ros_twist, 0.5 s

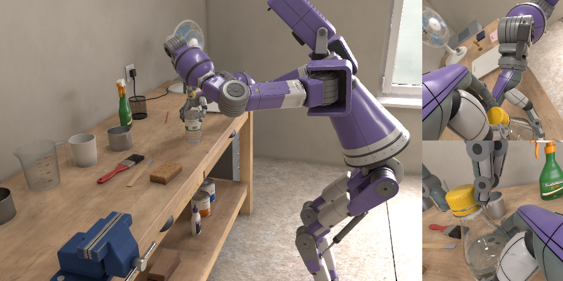R 571 156 986, -3 76 -65, 100 5 1, 54, tips 15 11 124, 21 79 125, 4 82 126, -12 80 122. L 571 154 1094, 0 0 -100, -13 99 0, 22, tips 21 -28 124, 21 -68 126, 4 -63 125, -12 -60 122. Camera 6 1526 1529, 31 -86 -40, -95 -32 -4

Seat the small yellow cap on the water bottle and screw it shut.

right_twist: {linear: {x: 0.000, y: 0.000, z: 0.000}, angular: {x: 0.00, y: 0.00, z: 0.00}}
right_gripper: {position: 0.040}
right_thumb: {thumb_x: 0.000, thumb_y: 0.000, thumb_z: 0.000}
right_index: {index_x: 0.000, index_y: 0.000, index_z: 0.000}
right_middle: {middle_x: 0.000, middle_y: 0.000, middle_z: 0.000}
right_ring: {ring_x: 0.000, ring_y: 0.000, ring_z: 0.000}
left_twist: {linear: {x: 0.001, y: 0.000, z: -0.002}, angular: {x: 0.01, y: 0.00, z: -0.71}}
left_gripper: {position: 0.006}
left_thumb: {thumb_x: -0.006, thumb_y: -0.002, thumb_z: -0.002}
left_index: {index_x: 0.001, index_y: 0.002, index_z: -0.002}
left_middle: {middle_x: 0.002, middle_y: -0.004, middle_z: 0.000}
left_ring: {ring_x: 0.000, ring_y: 0.000, ring_z: 0.000}
